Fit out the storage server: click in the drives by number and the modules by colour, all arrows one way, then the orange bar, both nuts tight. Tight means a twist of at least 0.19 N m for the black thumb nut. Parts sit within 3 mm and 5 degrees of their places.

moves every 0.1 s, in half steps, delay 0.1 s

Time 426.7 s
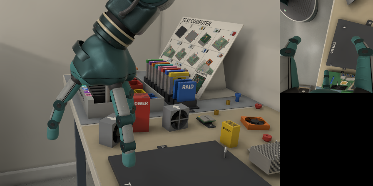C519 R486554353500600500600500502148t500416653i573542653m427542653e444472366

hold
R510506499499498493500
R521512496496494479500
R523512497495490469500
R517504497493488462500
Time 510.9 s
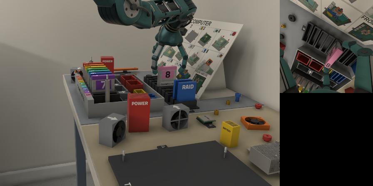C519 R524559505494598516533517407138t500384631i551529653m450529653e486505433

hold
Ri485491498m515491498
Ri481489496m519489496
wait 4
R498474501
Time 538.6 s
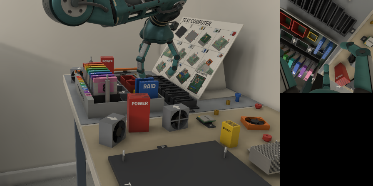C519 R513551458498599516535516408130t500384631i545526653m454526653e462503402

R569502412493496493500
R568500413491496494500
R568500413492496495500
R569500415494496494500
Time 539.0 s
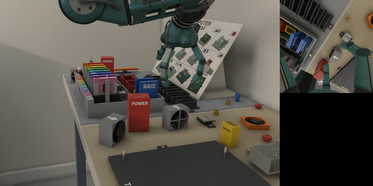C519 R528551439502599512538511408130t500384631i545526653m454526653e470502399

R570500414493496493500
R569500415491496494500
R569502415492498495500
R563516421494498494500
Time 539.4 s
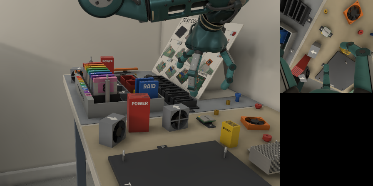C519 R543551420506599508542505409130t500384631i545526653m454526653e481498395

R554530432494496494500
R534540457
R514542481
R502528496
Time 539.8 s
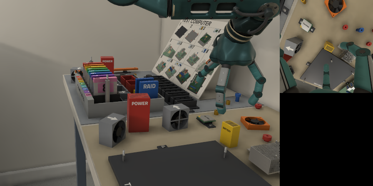C519 R555557406509600505544501410130t500384631i545526653m454526653e492492391

R498510501499500498500
hold
hold
Ri492495500m509495500
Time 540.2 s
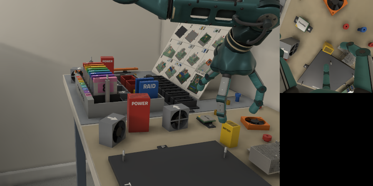C519 R555561405509599504544500410130t500384631i545526653m454526653e492492390

Ri482490500m518490500
Rm517490500
hold
hold
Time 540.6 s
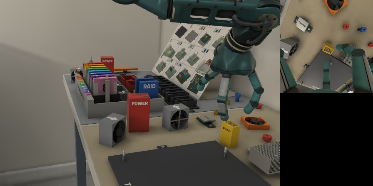C519 R555561405509599504544500410109t500384631i532518653m468518653e492492390

hold
hold
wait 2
R503524501
R503546501
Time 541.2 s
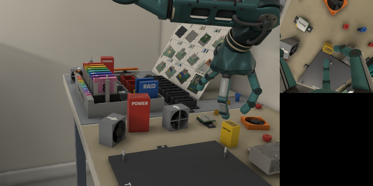C519 R555561405509599504544500410102t500384631i528516653m473516653e492492390

R502550499
R502540499
R499524498
hold
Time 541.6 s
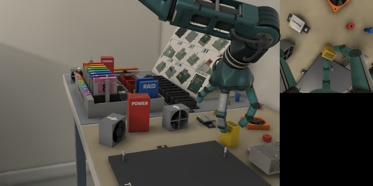C519 R555570405509599504544500410102t500384631i527516653m473516653e496489390

hold
hold
hold
hold
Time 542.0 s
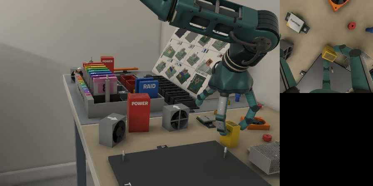C519 R555571405509599504544500410102t500384631i527516653m473516653e496489390

Ri489494502m510494502
Ri490494502
Ri489493501m511494501
Ri486492498m514492498
Ri485491496m515492497
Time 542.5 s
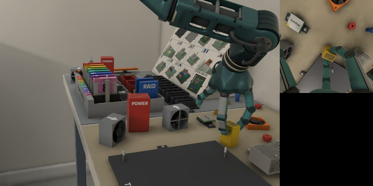C519 R555571405509599504544500410090t500384631i519511655m481511655e496489390

Ri483490494m516491495
Ri482490493m517490493
hold
Rm517490493
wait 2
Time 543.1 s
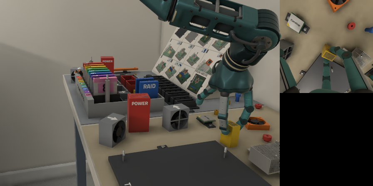C519 R555571405509599504544500410088t500384631i518510657m483510657e496489390

R500476500
R501450502
R501432502
R498426501
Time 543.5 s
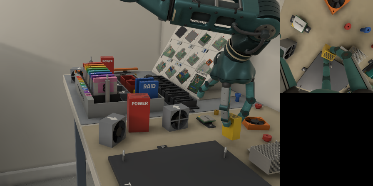C519 R555564405509599504544500410088t500384631i517510657m482510658e494491390

R497422502
R490426511
R475442535
R458462560500502500500
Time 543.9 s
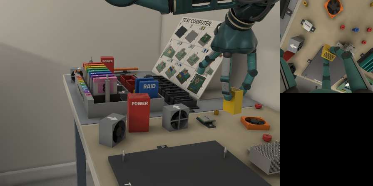C519 R554547407510599504544500410088t500384631i517510657m482510658e491493391

R444482579500504500500
R438494588
R434500590500504500500
R436500589
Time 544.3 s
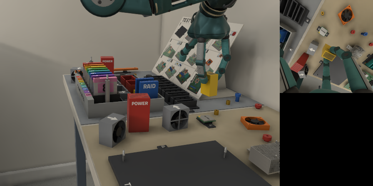C519 R541544424510599504542499409088t500384631i517510657m482510658e480498397

R438500588503504501500
R437500586
R435500587503502501500
R438500588500504500500
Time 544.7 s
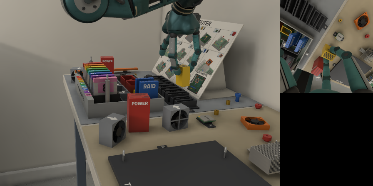C519 R527544444510599504539500408088t500384631i517510657m482510658e470501401

R436500589500504500500
R438498588
R437500586503502501500
R437502586503504501500
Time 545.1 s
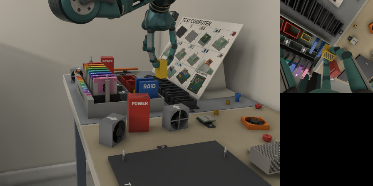C519 R514544463510599503537499407088t500384631i517510657m482510658e464502406

R438510585
R445522576502502499500
R462548551
R483570525501502502500
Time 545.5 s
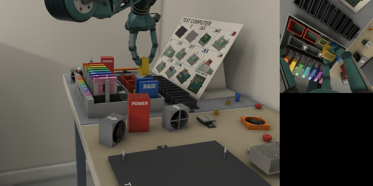C519 R501548480511599503535500406088t500384631i517510657m482510658e461502411

R495568508
R500550500
R501526497
hold
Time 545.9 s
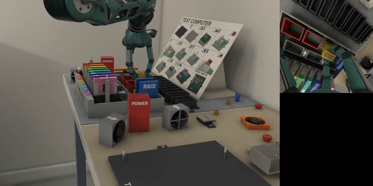C519 R500561482510599503534500406088t500384631i517510657m482510658e460502411

R500500500
hold
hold
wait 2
R502500499502502503500
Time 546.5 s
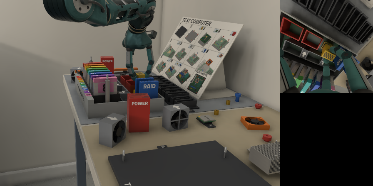C519 R500561482510599504534500406088t500384631i517510657m482510658e460502411

R503504498506502506500
R503510498505502504500
R502514499
R500514500
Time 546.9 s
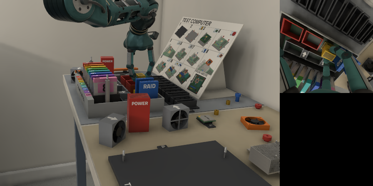C519 R500562482507600507533504406088t500384631i517510657m482510658e460502411

R500510500
R500508500
hold
hold
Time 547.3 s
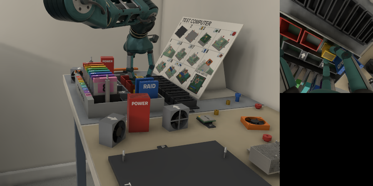C519 R500565482507600506533504406088t500384631i517510657m482510658e460502411

hold
R502512499
R502526499
R500534500
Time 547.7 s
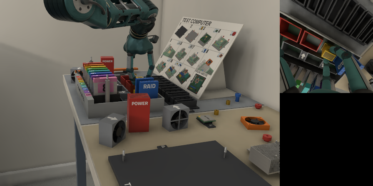C519 R500566482507600506533504406088t500384631i517510657m482510658e460502411

R501534502
R500526500
hold
R502510499
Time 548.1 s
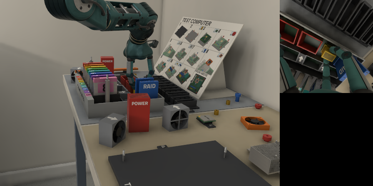C519 R500569482507599507533504406087t500384631i517510657m482510658e461502412

R502500499
R502500499499500503500
hold
hold
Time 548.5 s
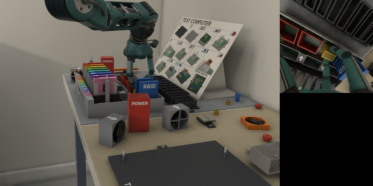C519 R500569482506600506533504406088t500384631i517510657m482510658e461502411

Ri502501499m498501499
Ri510506498m489506498
Ri510506498
Ri512507498m488507498
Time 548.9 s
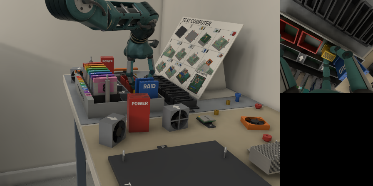C519 R500569482506600506533504406092t500384631i520511656m479512657e461502411

Ri505503499m497502499
Ri500500498m501500498
hold
Rm502499498
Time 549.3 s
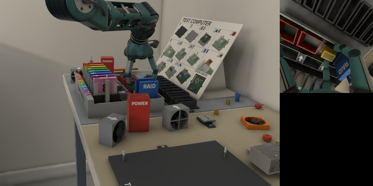C519 R500569482506600506533504406105t500384631i528516654m471517655e461502411

hold
Ri500500499
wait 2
R500468500
R501436497
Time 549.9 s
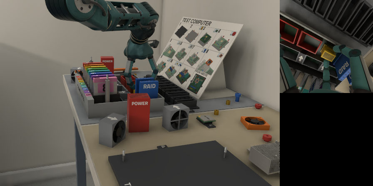C519 R500569482506600506533504406102t500384631i527515652m473515653e461502411

R511424476501498502500
R522430450502496503500
R535456422503494505500
R544484402503492508500
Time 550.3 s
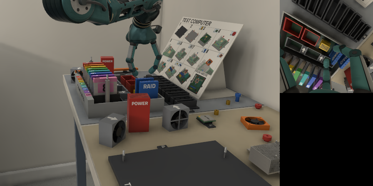C519 R503554477505600508534506406102t500384631i527516652m473515653e460503408

R549498395503490508500
R550502396504490507500
R548502397504492507500
R547502396504492507500
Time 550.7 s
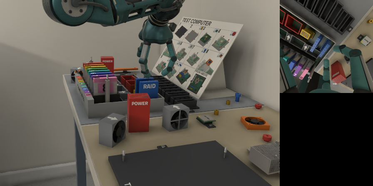C519 R512552455499599512540511409102t500384631i527516652m473515653e462503401

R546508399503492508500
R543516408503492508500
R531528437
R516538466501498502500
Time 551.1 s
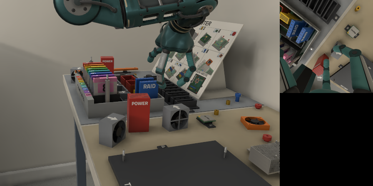C519 R522554434493599515544517412102t500384631i527516652m473515653e468502397

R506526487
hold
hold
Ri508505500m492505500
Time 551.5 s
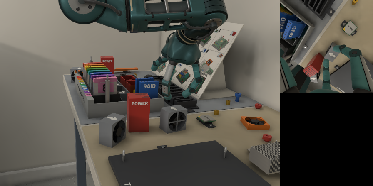C519 R524559429492598516545518413102t500384631i527516652m473515653e471502396

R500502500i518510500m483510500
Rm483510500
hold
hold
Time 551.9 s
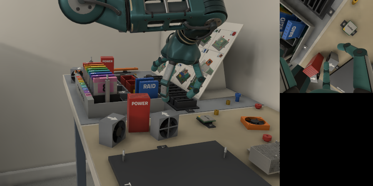C519 R524559429492598516545517412123t500384631i541523653m460523653e471502396

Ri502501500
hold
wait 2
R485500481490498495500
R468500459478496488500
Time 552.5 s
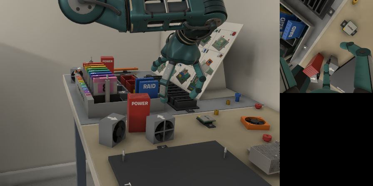C519 R524559429492598516545517412130t500384631i545526653m455526653e471502396

R453500442467496483500
R449502436465496482500
R458506446471496485500
R472510464479498490500
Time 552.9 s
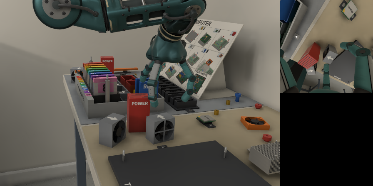C519 R515559417503600495548494413130t500384631i545526653m455526653e457505395

R487508480487500494500
R498502494496500498500
hold
R500500500
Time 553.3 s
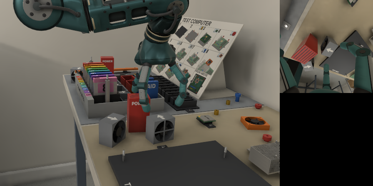C519 R512560412509598485548482414130t500384631i545526653m455526653e450505394

hold
hold
hold
R498524501
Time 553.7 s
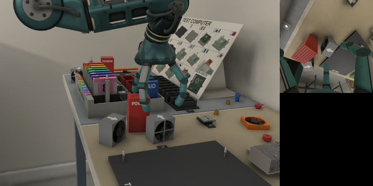C519 R511560412509598485548483414130t500384631i545526653m455526653e450505394

R497546499
R497548499
R500540500
R500522500
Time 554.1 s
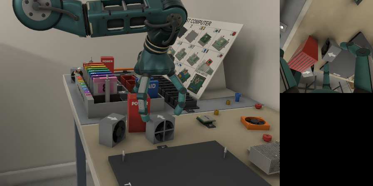C519 R511568412508598485548483414130t500384631i545526653m455526653e450505394

R500508500
R500500500
hold
hold
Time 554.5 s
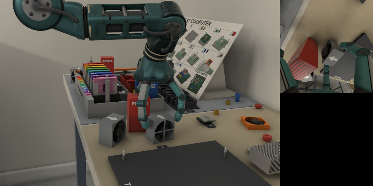C519 R511571412509598485548483414130t500384631i545526653m455526653e450505394

R500500500
hold
hold
Ri482490500m518490500
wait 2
Ri485491498m514492498
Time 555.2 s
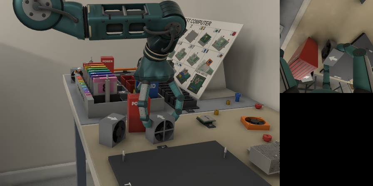C519 R511571412509598485548483414116t500384631i536521653m464521654e450505394

Ri481489496m518489496
hold
hold
Ri483490496
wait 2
R501472502499498503500
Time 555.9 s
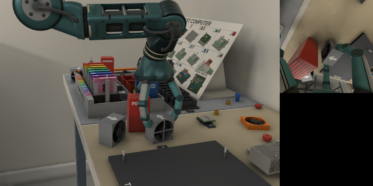C519 R511570412509598485548482414115t500384631i535520654m464521655e450505394

R502444503498496501500
R507426515497492495500
R507424529495484489500
R510436546496468479500
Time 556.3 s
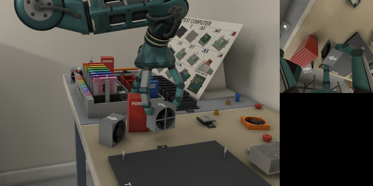C519 R512560413510598484551481416115t500384631i535520655m464521655e450505394

R514456558496452472500
R516476561494444473500
R516488558493442478500
R517496556492442481500
